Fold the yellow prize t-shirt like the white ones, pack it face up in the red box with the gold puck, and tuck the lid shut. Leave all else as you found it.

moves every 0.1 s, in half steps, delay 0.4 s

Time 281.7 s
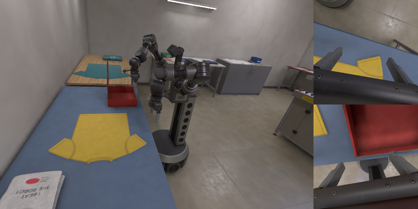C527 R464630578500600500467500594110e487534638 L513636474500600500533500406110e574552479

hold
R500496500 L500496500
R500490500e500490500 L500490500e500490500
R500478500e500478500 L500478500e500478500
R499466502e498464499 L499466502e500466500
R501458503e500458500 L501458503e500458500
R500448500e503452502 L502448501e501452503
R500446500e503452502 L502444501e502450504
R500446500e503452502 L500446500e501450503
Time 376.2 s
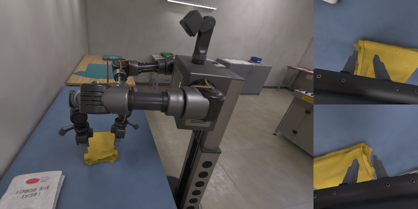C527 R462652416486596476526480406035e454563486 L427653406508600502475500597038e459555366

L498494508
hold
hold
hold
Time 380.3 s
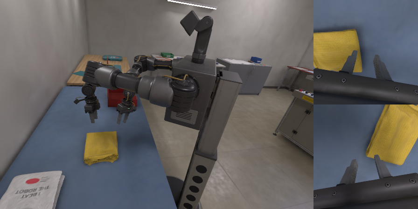C527 R460648465480596481441472424042e481564536 L417648463510599496502504600041e441553418

R497504498492538490500e501506503 L495502490497492501500
R496504500492538490500 L495502490497492501500
R494502499492538490500 L496502491497492501500
R494502499492538490500 L498504492497494501500
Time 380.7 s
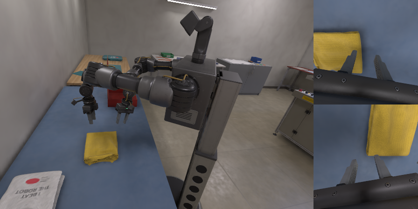C527 R459648465480596480420472448042e481567537 L415649461512599495495506600044e442555420

R492504498492538490500 L498504492496494500500
R492504498492540490500 L498504492496494500500
R492504498492538490500 L497504493497492501500
R492504498492538490500 L498504492496492502500
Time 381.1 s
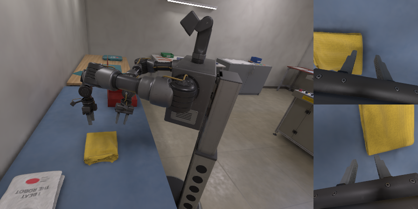C527 R458649465481596479407475472042e482569537 L414649459511599493490508599044e442555419

R490506496492538490500 L498506492496492502500
R491506495492538490500 L500506493497494501500
R492506498492538490500 L500506493497494501500
R492506498492538490500 L501506491497492501500
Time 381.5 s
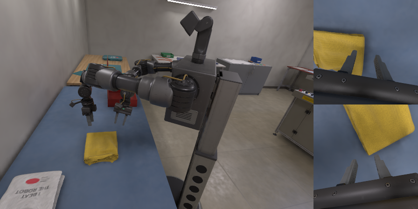C527 R457650464482596479402480496042e482571537 L414650458512599492486510599044e442556420

R492506498492538490500 L500506493497492501500
R490506496492540490500 L501506494497494501500
R490506496495538490500e500506493 L501506494496496502500
R490508496496538488500e494490487 L502506492
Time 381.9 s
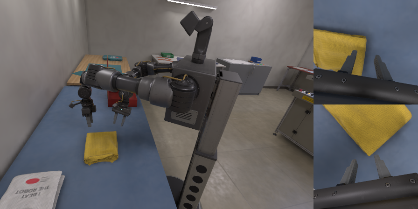C527 R455651464483596478403488522042e482574536 L413651456511599490481512598044e442557420

R490508496497538486500e492484486 L502508492496498502500
R490510496497538486500e493492484 L502510492
R491510495497538486500e496502483 L501512494496500502500
R492512498497538486500 L501512494
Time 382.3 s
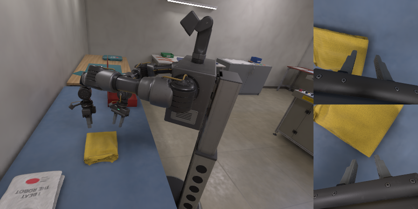C527 R453652463483596478412496548042e483577535 L414652455511599489477514596044e442558420

R490512496497538486500 L503514495498502503500
R490514496497538486500e497504482 L504514493498500503500
R491514495497538486500e494494480 L504514493496500502500
R490514496498536487500e496496483 L503514495
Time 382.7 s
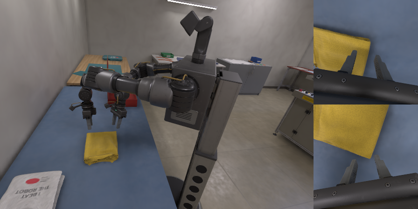C527 R451654462487597479430506571042e481575532 L414654453510599486475516596044e442559420

R490512496497532489500e498506485 L505512496
R492510498499528490500 L504510498499500502500
R495508497498522492500 L502508497498500503500
R498506496499516494500 L503506499
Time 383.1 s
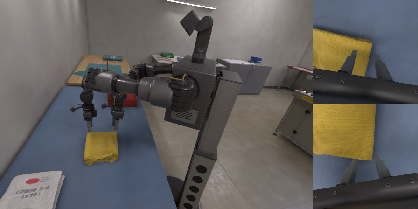C527 R449657462491598480452513587042e481576528 L414657452508598485475517595044e442561419

R498504499
L502502501
hold
hold
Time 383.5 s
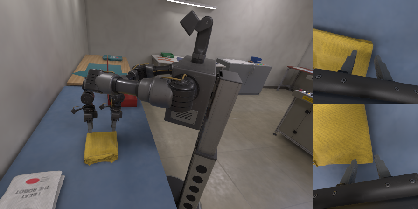C527 R448659461495598480471517594042e481578525 L415659451507598483475518595044e442562419

hold
R500504500 L500502500
R502508501 L500506500
R502514501 L500514500
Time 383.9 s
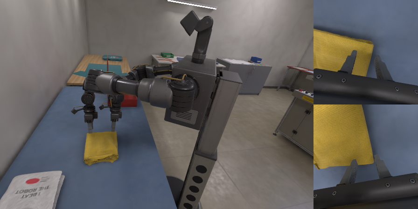C527 R447660461495598480474518595042e481578525 L415660451506598483475518595044e442563419

R500516500 L501518498
R500522500 L501522498
R501526498 L500526500
R501528498 L500528500
R501528498 L503528499
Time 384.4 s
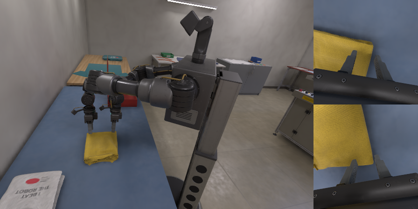C527 R448662461495598480474518595042e481579525 L415662451506598483475518595044e442563420

R500524500 L500524500
R500522500 L500522500
R500516500 L500516500
R500510500 L501512498
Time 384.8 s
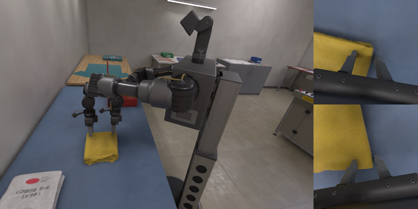C527 R448666461495598480474518595042e482582524 L415666451507598483475518595044e443567421

R500506500
hold
hold
hold
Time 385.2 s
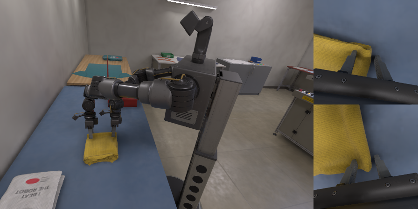C527 R448671461495598480474518595042e482585523 L415671451506598483475518595044e444571422

hold
R501504498500500500497 L499502497500500500495
L499502497500500500490
R502504497500500500495 L500502496
R500502496500500500490 L501502498501500498495
L499502497
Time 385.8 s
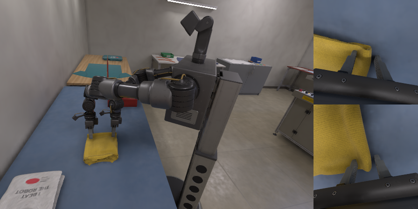C527 R448671461495598480474518595042e482585523 L415671451506598483475518595044e444571422

R500502500500500500494 L499502497500500500495
R501504498
R501504498501502498495 L502504497500500500494
L500504496
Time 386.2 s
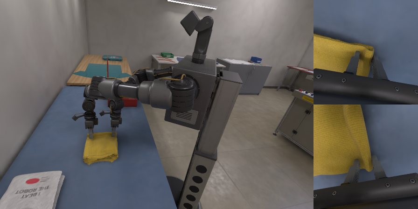C527 R448671460495598480474518595030e483585522 L416671450506598483475518595030e444571422

R499504497500500500493 L500504496500500500493
R500504496 L500504496
R502504497500500500494 L502504497500500500494
R502504497
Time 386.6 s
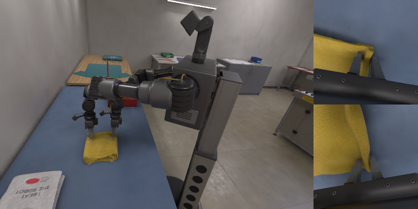C527 R448671459495598480474518595021e482585522 L416671450506598483475518595021e444571421

R501506498501500498495 L499504497501500498495
R501506498 L499504497
R501506498501500498495 L500504496500502500495
R502506497502500501495 L500504496500502500495
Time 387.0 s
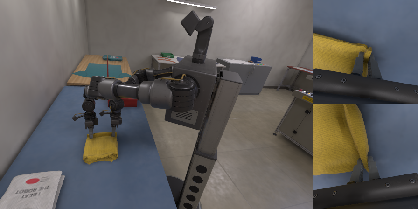C527 R448670459495598480474518595013e482585522 L416671449506598482475519595012e444570420

R502506497
L498504496
hold
hold
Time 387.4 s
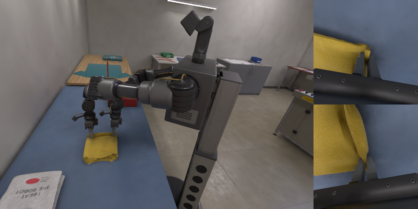C527 R448670458495598480474518595008e482585521 L416671449507598483475518595009e443570420

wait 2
R501502498 L499500497
R501496498 L499494497501500503500
R502486497 L498484496
R502474497 L499474497502500501500
R501460494502500501500 L500460496502500501500
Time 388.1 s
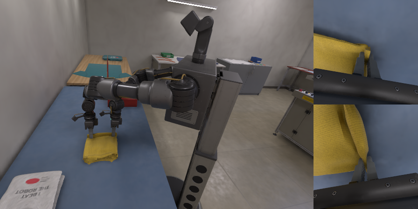C527 R448670458494598480474517595008e482585521 L416670449507598483476518595008e443570419

R501448494501500503500e489464503 L501448494503500502500
R505442491 L501440494503500502500
R502438492501500503500 L502438489502500504500
R504444490502500504500e489456498 L502444492502500504500
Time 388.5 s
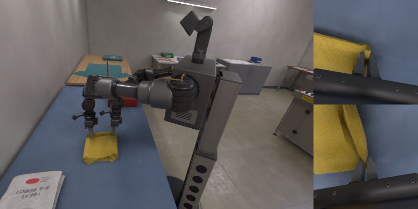C527 R448668458494598481474517595007e482584521 L416668448506598483476518595008e442568417

R502450492e488448497 L503450495504500505500e492456471
R504454490502500504500e490452496 L501454494503500507500e494450475
R504452490501500503500e492460498 L504452490503500507500e494446475
R505450489501500506500e493454496 L505450489503500507500e496450469
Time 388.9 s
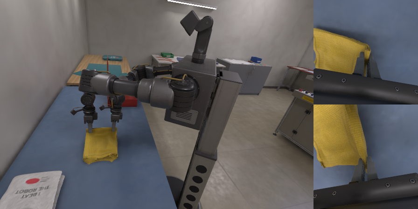C527 R449657456492598481474516595007e480577522 L416657447504599485475515596008e439559410

R505448489501500506500e493444496 L506446487505500508500e497456467
R507446485501500506500e494446491 L506446487505500508500e499456464
R507444485e495454490 L506444487503500507500
R507448485501500503500e496452491 L505448489504500505500e501474487
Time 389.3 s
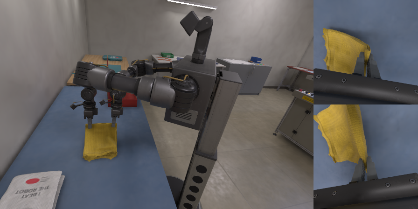C527 R449647454490598482474514595007e478568521 L417647445500599488475512596008e437550404

R506454490501500503500e499446490 L505456491502500504500e504458474
R504466493501500503500e500456493 L504466493502500504500e505460484
R503476495501500503500 L504476493502500504500e506464490
R502486497 L502486497
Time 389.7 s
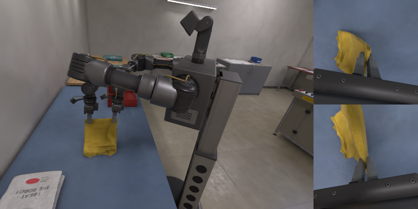C527 R450638452486598483474513596007e477558520 L418638443495599490474508596008e437541397

hold
hold
hold
hold
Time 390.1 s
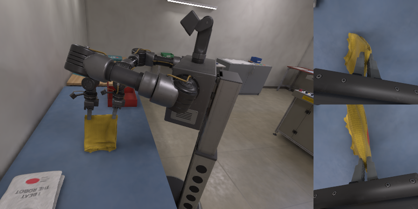C527 R451629450484597484473512596007e477550518 L419629441492599492474505596008e438533394

hold
hold
R500496500 L500496500
R500488500e500488500 L500488500e500488500
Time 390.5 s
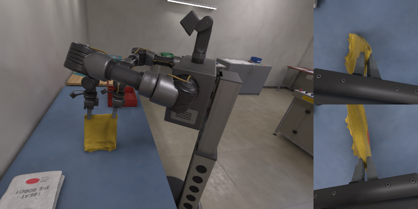C527 R451629450484597484473511596007e477549518 L419629441492599492474505596008e438533394

R500474500e500474500 L500474500e500472500
R503460499e500460500 L500460500e500458500
R503448499e500450500 L502448501e500450500
R503440499e502446501 L502440501e501446498
R500444500e501448503 L500444500e501448498
R500452500e501454503 L500452500e501454498
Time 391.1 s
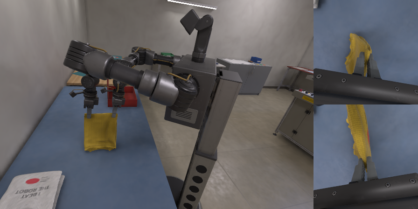C527 R451626450484597484473512596007e477547518 L419626441492599492474505596008e438530394

R499460502e500458500 L500460500e500460500
R500460500e500460500 L500462500e500460500
R502460501e499460502 L500460500e500460500
R502460501e499460502 L500460500e500460500
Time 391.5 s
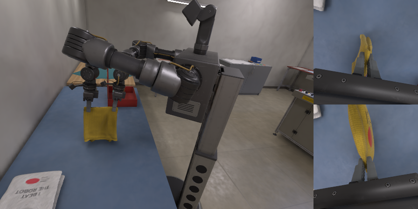C527 R451617450484597484473512596007e477537518 L419617441491599492474505596008e438520393

R502458501e499458502 L500458500e500460500
R500458500e500458500 L500460500e500460500
R500460500e500462500 L500460500e500462500
R500462500e500462500 L500462500e500462500
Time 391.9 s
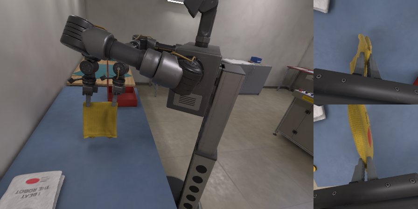C527 R451607450484597484473512596007e477528518 L419607441492599492474505596008e438512393

R500462500e500462500 L500462500e500460500
R502464501e500462500 L500464500e500462500
R503470499e500468500 L502470501e497468501
Re500478500 L502482501e497480501
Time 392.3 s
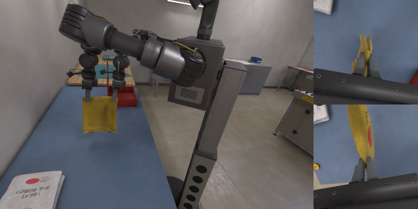C527 R451599450484597484473511596007e477520518 L419599441492599492474505596008e438504393

R500494500
hold
hold
hold
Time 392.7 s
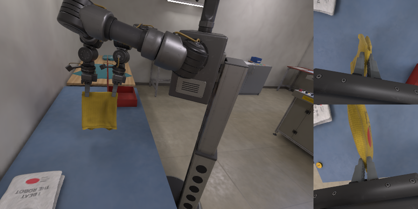C527 R451592450484597484473511596007e477513518 L419592441492599492474505596008e438497394

hold
hold
hold
hold
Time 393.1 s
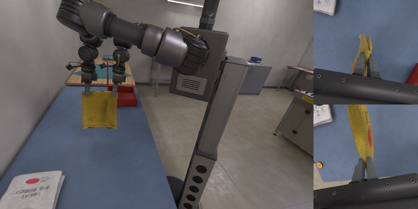C527 R451592450484597484473511596007e477512518 L419592441492599492474505596008e438496394

hold
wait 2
R500498504 L500498504
R498498511499498502500 L499498509501498503500
R496498521501496503500 L497498517501496503500
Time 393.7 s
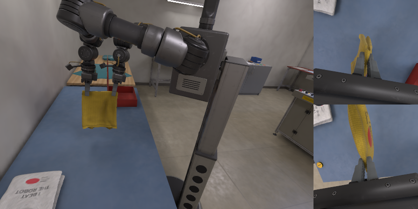C527 R451592450484597484473511596007e477512518 L419592441492599492474505596008e438496394

R497500528502496504500 L498500522500496504500
R496498537502494504500 L496498530500494504500
R493498542502494504500 L495498535499492506500
R492498544502492504500 L494498536500492507500
R493498545504492505500 L496500537500492507500
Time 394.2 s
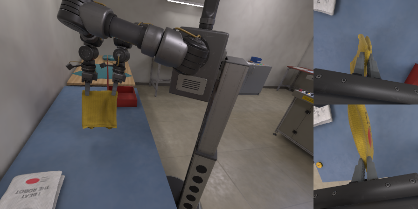C527 R451592452483597484472511595007e477512520 L418592443491599493473505596008e438496395

R493498545503492507500 L495498535501492506500
R492498544503492507500 L495498535500492504500
R492498544502492504500 L495498535499492506500
R492498544502492504500 L496498537500492507500
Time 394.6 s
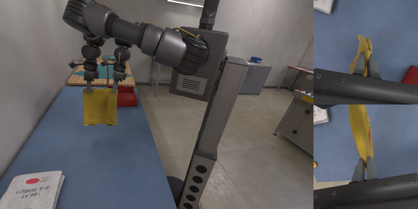C527 R449591459481597485468509594007e478511527 L417591449488599491468504595008e439496402

R492498547501492506500 L494498536500492507500
R492498544501492506500 L494498536500492507500
R492498544503492507500 L494498536500492507500
R493498542504494505500 L495498535500492507500
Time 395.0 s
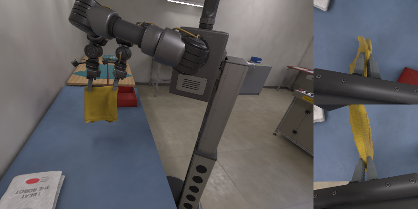C527 R448591468478597485463506593007e480511534 L416591456485598491463503593008e440497409

R493498538502494504500e513490532 L496500530500494504500
R494498532502494504500 L497500524500494504500
R496498526 L498498518
R497498517 L499498513501496503500
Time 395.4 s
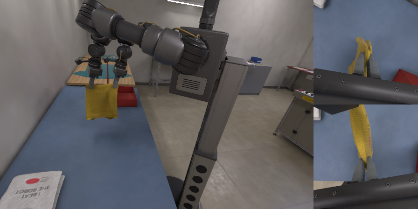C527 R446591477476596485458503591007e482511542 L415591463481598490458501591008e442498417

R499498509500498500500
L499500502
hold
hold
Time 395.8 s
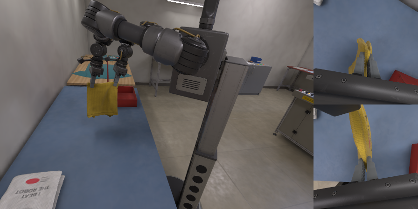C527 R445591483474596486455501589007e485509548 L415591468479597489455500589008e445500423

hold
hold
hold
hold
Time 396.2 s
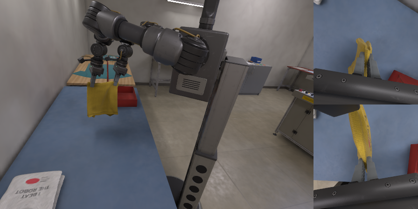C527 R444591485474595486454501589007e485509549 L414591469478597489454500589008e445500424

hold
hold
hold
B500500498
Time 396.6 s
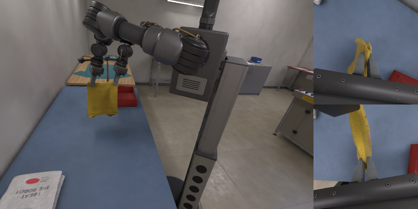C527 R444591485474596486454501589007e485509549 L414591469478597489454500589008e445500424

B500500493
B501500485
B502500476
R502498504 L500500504 B502500467
B502500459
R504498505 L502500504499500502500 B502500452
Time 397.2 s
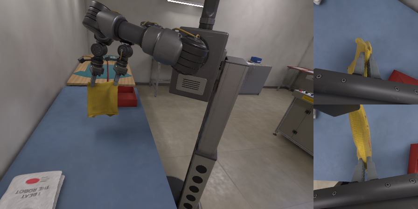C527 R445591485474596486455501589007e486509549 L415591470478597489455500589008e445500424

L503498502 B503500445
B504500437
R502500501 B504500432
L501500503 B504500428
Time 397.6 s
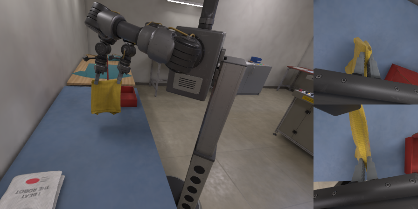C527 R448591497473596488463501593007e495509556 L417591484478597491463500593008e443500436

B504500423
B505500419
R503498499502502501500 B505500415
L502498501500502500500 B505500414
